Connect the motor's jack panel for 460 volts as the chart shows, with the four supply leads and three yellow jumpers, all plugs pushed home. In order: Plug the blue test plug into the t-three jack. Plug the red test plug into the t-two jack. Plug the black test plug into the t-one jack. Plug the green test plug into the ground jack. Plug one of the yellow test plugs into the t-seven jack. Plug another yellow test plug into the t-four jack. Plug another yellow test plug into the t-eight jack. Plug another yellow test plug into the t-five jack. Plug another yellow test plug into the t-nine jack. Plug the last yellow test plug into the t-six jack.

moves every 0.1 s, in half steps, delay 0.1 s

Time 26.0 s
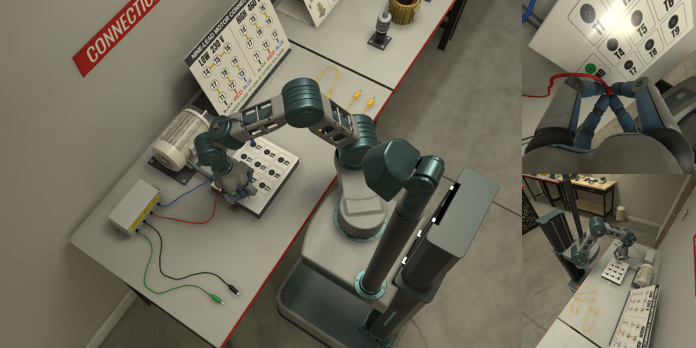C562 R472859424528596500580476445009t500482656i518500656m500509652r491500652e514763436

R492488574552514524500
R494492572554512524500
R494502568554510522500
R494512562556508518500
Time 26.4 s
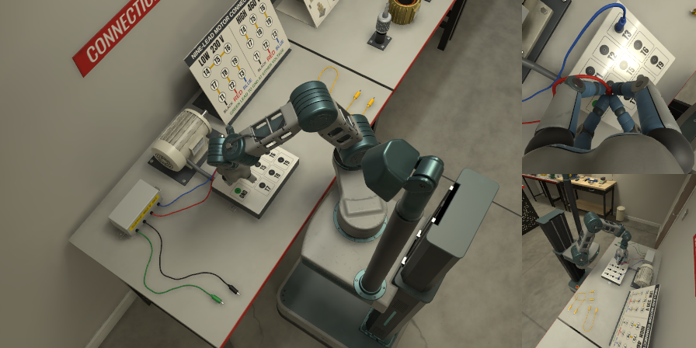C562 R470857441513594532574512434009t500482656i518500656m500509652r491500652e520759430

R496520554556506516500
R498522540548504514500
R498522528538502510500
R498516514522500506500
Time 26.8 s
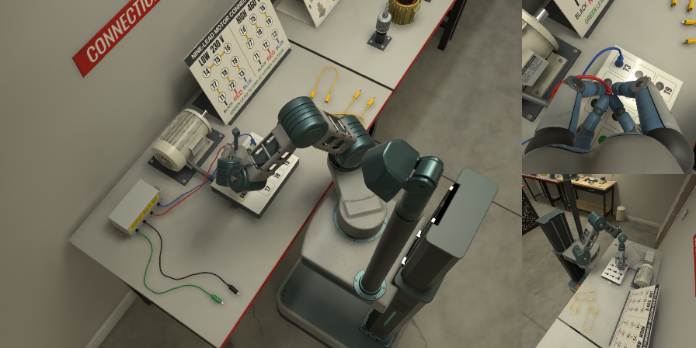C562 R469860452506580560568540439009t500482656i518500656m500509652r491500652e514762422

hold
R502502500
hold
R500500500
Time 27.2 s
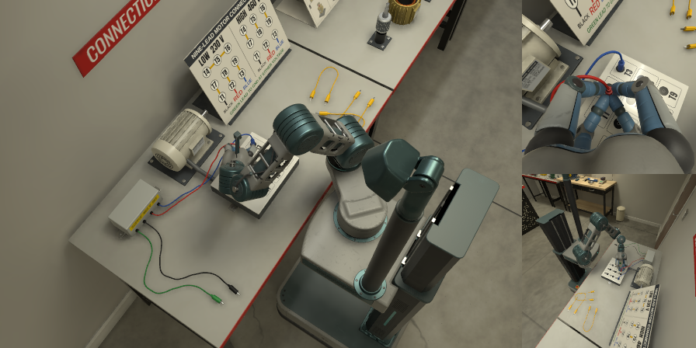C562 R469861454504574567567548443009t500482656i518500656m500509652r491500652e511765418

hold
R500500502
R502506516
R502510528
R504512524498500500500
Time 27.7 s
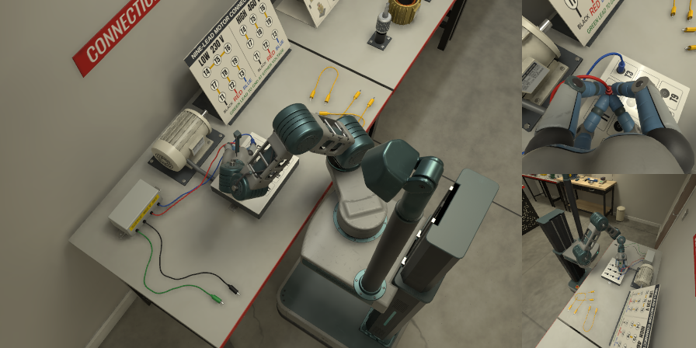C562 R469862456504574567567548443009t500482656i518500656m500509652r491500652e511765419

R502512510
R500510500
R500508498
R500508498
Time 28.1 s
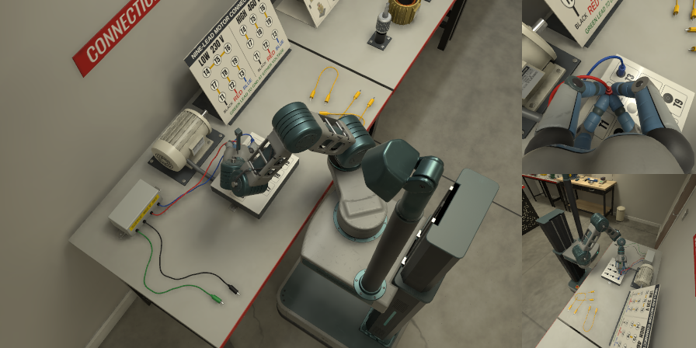C562 R469865458504574567567547443009t500482656i518500656m500509652r491500652e510766420

R500510500
hold
R500504500
hold
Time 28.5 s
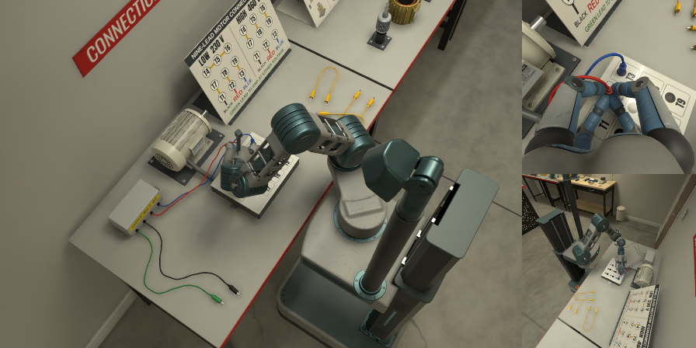C562 R469866458504574567567548443009t500482656i518500656m500509652r491500652e509766420

hold
R500508502498500500500t500521487i467500477m500477483r523500483
R500512502494500500500t500522487i466500476m500475482r524500482
R502512502492500500500t500522487
R500512500488500500500i465500475m500475481r524500482
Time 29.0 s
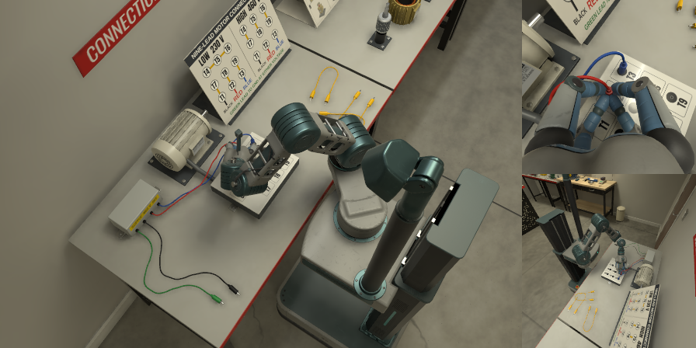C562 R469867458504576565567547442008t500482655i517500656m500509652r491500652e509766420

R500518500488500500500
R500520500490500500500
hold
R500514500
